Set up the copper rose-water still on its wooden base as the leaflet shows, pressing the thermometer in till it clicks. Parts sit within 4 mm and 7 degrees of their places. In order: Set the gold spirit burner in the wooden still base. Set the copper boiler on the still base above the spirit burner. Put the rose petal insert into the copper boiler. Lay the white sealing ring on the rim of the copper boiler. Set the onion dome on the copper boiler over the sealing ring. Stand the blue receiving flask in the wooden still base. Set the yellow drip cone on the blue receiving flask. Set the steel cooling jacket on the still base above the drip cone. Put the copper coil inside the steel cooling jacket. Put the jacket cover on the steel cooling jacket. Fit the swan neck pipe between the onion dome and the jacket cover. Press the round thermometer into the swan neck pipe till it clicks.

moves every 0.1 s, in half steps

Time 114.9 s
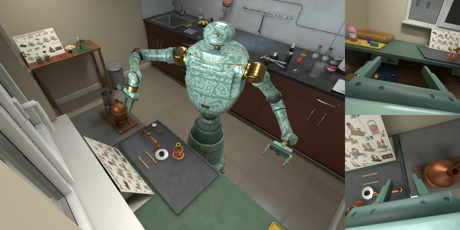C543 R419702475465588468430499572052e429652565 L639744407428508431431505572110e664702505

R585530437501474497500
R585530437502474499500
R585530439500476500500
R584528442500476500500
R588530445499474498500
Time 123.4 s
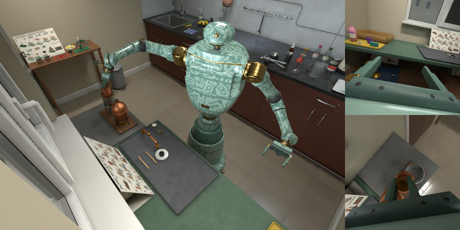C543 R369689525455589497491499600025e437641586 L639744407428508431431505572110e664702505

R502506499
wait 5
R502498499
hold
R502498499
hold
hold
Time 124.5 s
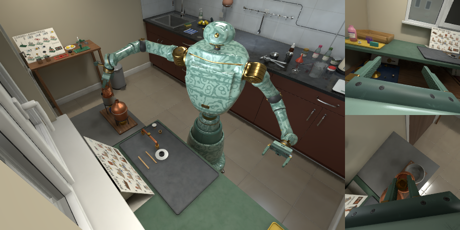C543 R369690525455589496491499600025e437641586 L639744407428508431431505572110e664702505

R490498519
R481500538e505504513
R473502550
R472504548
R483512533
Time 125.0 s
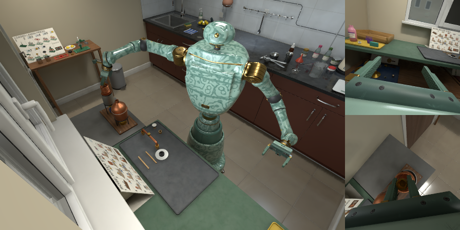C543 R363691535455589496491500600025e439642589 L639744407428508431431505572110e664702505

R495518513
R501520502
R502516499500502500500
hold
R500500500
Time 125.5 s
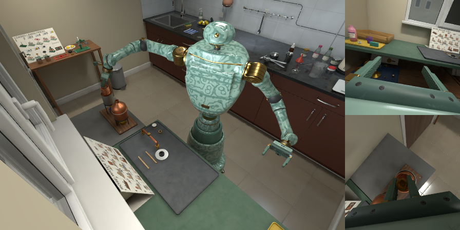C543 R363695536455589497492499600025e439642589 L639744407428508431431505572110e664702505

hold
hold
R501518502
R501540502
R500552500
R502554499
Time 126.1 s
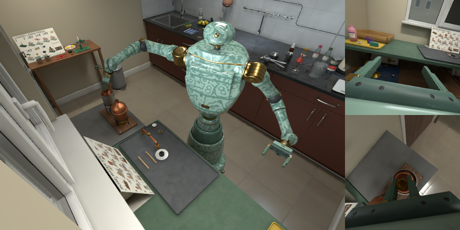C543 R363704536455589497492500600025e439642589 L639744407428508431431505572110e664702505

R502550499
R502540499
R503528501
R501516502
R500508500
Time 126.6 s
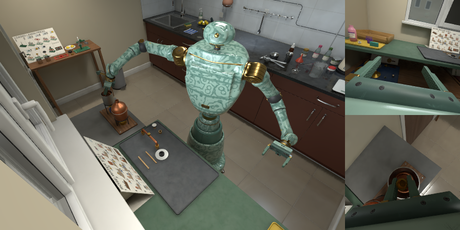C543 R363713536455589497492500600025e438643587 L639744407428508431431505572110e664702505

hold
hold
hold
R501500502500500500517
hold
R500500500
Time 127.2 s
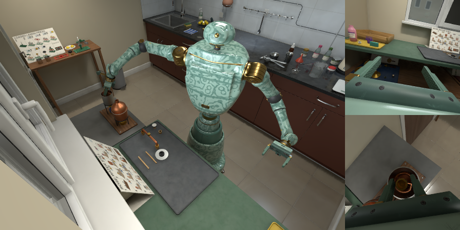C543 R363713536455589497492500600042e438643587 L639744407428508431431505572110e664702505

hold
R500486500
R500464500
R510444492500496500500
R522432476500492500500
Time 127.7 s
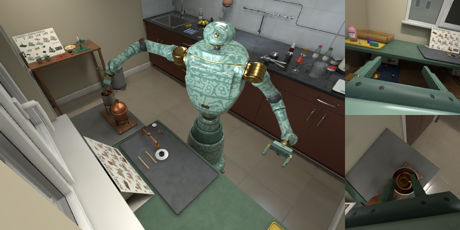C543 R364704534455589496490499599042e438642588 L639744407428508431431505572110e664702505

R539440454500486500500
R557468433500480500500
R568490423500476500500
R573496419500476500500
R574496418499474498510
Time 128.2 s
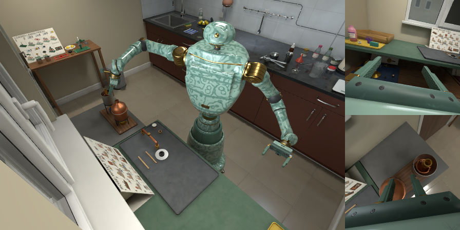C543 R382698516456589487470499595045e438641588 L639744407428508431431505572110e664702505

R574494418499474498500
R574498418499474498511
R577504419500474500500
R576512421500476500500
R574522422499476498500
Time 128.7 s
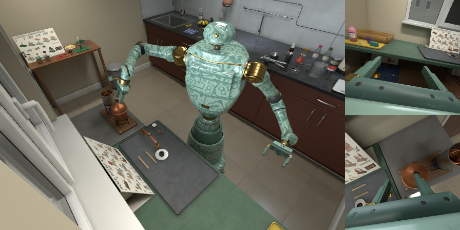C543 R403699494461589477448499586063e434645580 L639744407428508431431505572110e664702505

R571530426499476498500
R572538427500476500500
R571544430500476500500e483524447
R572548432500476500500e485524441
R570548433500478500500
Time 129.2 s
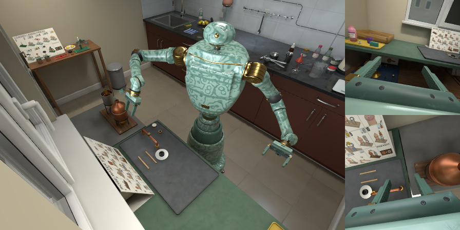C543 R422710475467589469430499572063e429652565 L639744407428508431431505572110e664702505

R570550433499478498500
R569550435499478498500
R569550435500478500500
R571552436500478500500
R571552436497478499500
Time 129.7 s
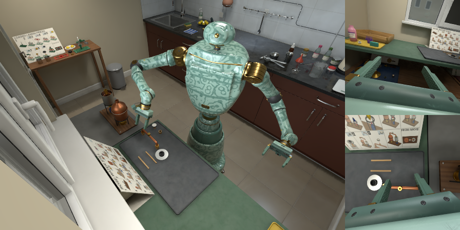C543 R442725457475590463417500556063e429663546 L639744407428508431431505572110e664702505

R569550437497478499500
R569550437500478500500
R569552437500478500500
R570552439498478501500
R569552442498478501500
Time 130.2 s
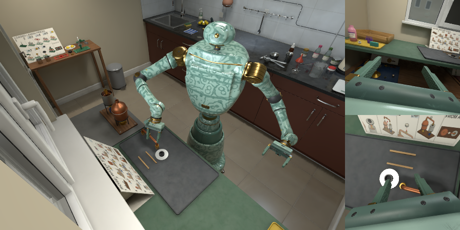C543 R462739440483589458407500537063e435674527 L639744407428508431431505572110e664702505

R567550442500480500500
R556542453499484498500
R540528466497488499500
R522516480498492501500
R508506493
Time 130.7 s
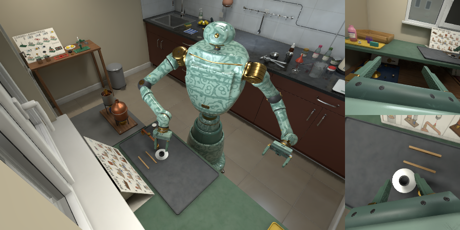C543 R474748430489589456403501526063e443682516 L639744407428508431431505572110e664702505

R502502499
hold
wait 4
R499500503
hold
hold
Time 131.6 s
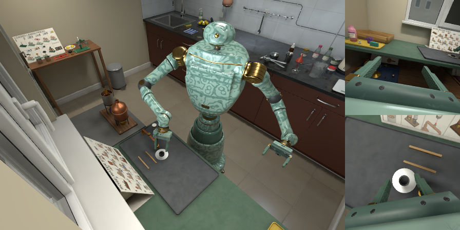C543 R473748430489589456404501526063e443682516 L639744407428508431431505572110e664702505

hold
R500520500
R500540500
R498546501
R498540501
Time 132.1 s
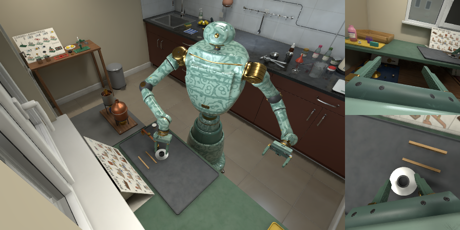C543 R473756430489589456404501526063e445685516 L639744407428508431431505572110e664702505

R501532502
R501524502
hold
R500502500
hold
R500500500500500500469
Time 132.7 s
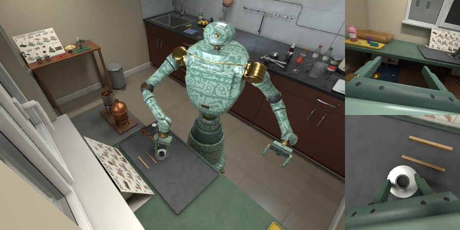C543 R473760431489589456404501526063e447687516 L639744407428508431431505572110e664702505

hold
hold
hold
R500492500
R500478500500500500493
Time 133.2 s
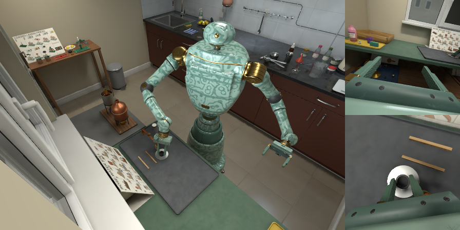C543 R473759431489589456404501526036e447687516 L639744407428508431431505572110e664702505

R500460500500500500504
R500448500
R500448500
R500458500
R500474500
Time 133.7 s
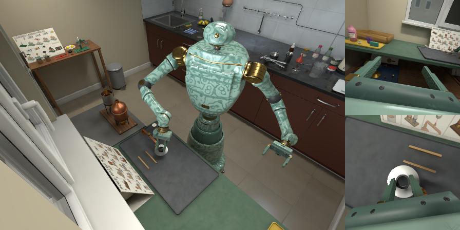C543 R473747430489589456404501526036e443682516 L639744407428508431431505572110e664702505

R500488500
hold
hold
hold
R497478503
R489454511500502500500
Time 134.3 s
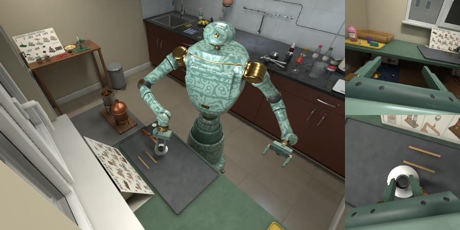C543 R473745431489589456403501526036e442680516 L639744407428508431431505572110e664702505

R465444531500512500500
R445446551500520500500
R432448562500524500500
R428450566502526499500e465454562
R428448566502526499500
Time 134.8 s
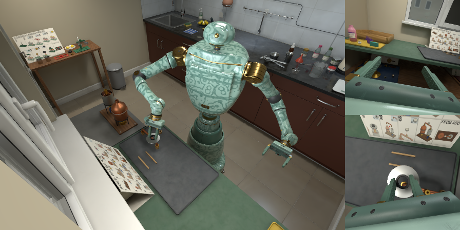C543 R458731444481589459409501542036e433671529 L639744407428508431431505572110e664702505

R428448566500526500500
R428448568500526500500
R427448569502526499500
R428448566502524499500
R428448566501524502500
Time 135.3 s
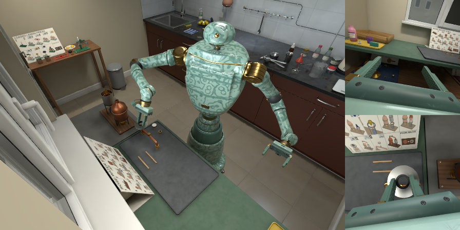C543 R439716461473589464422501562036e428659549 L639744407428508431431505572110e664702505

R428450568501526502500
R428448568500526500500
R428450568502526499500
R428450568500526500500
R427454569500526500500
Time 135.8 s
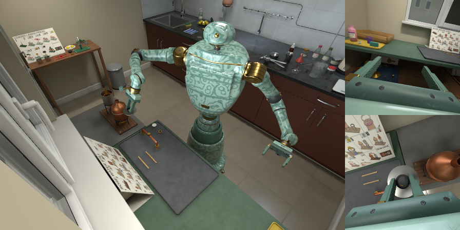C543 R419703479465589472439500579036e430650567 L639744407428508431431505572110e664702505

R425458570500526500500
R426466571501526502500
R423474575501528502500
R421486576502528499500
R421494576500528500500
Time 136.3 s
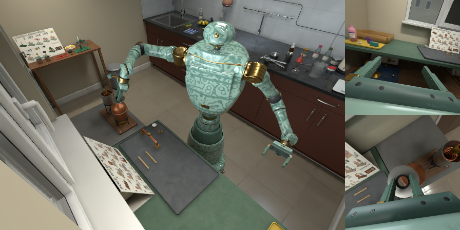C543 R397695499459590483461500592036e434645580 L639744407428508431431505572110e664702505

R423500575501528502500
R423506577501528502500
R426512573500526500500
R434514566500524500500
R448510553501520502500
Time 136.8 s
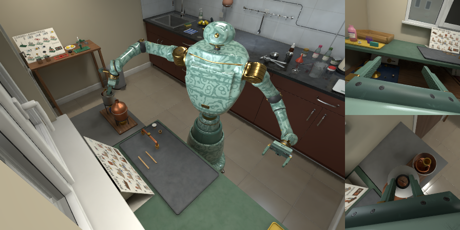C543 R377698518456590493485500599036e437642585 L639744407428508431431505572110e664702505

R465506536501514502500
R483502516
hold
R500500500
hold
hold
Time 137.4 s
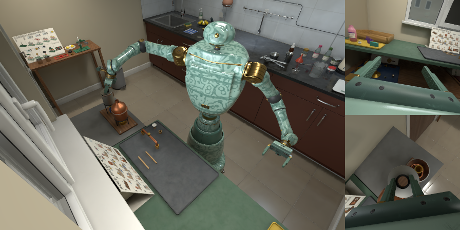C543 R371699523455589496491500600036e437642585 L639744407428508431431505572110e664702505

R489500522
R478500541e506502515
R470500553
R469502556
R479508539
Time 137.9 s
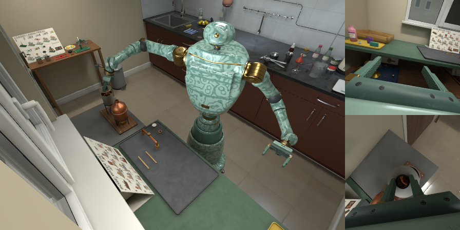C543 R365699534456590496491500600036e439642589 L639744407428508431431505572110e664702505

R490510517
R498512505
R501512502
R502514499
R502516499
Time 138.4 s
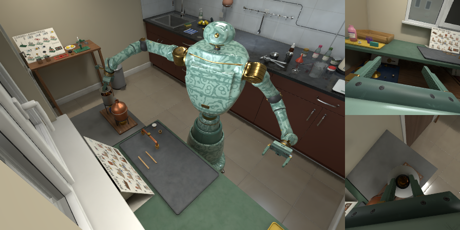C543 R364703536455589496491500600036e439642589 L639744407428508431431505572110e664702505

R500510500
R500502500
hold
hold
R500512500
R500524500
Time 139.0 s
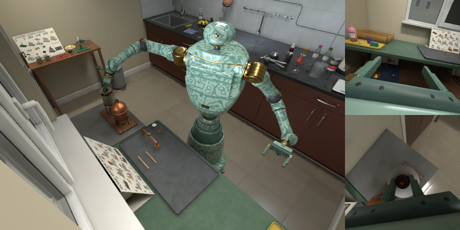C543 R364705536455589496491500600036e439642589 L639744407428508431431505572110e664702505

R500526500
R500522500
R500516500
R500512500
hold
